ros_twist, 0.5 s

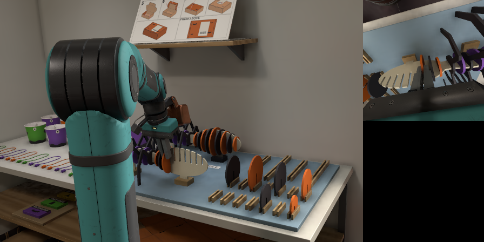R 568 271 107, 26 1 -97, -3 100 0, 4. Camera -346 -433 475, 80 56 -22, 56 -83 -6

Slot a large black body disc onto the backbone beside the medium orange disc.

twist: {linear: {x: 0.000, y: -0.002, z: 0.009}, angular: {x: 0.00, y: 0.00, z: 0.01}}
gripper: {position: 0.019}
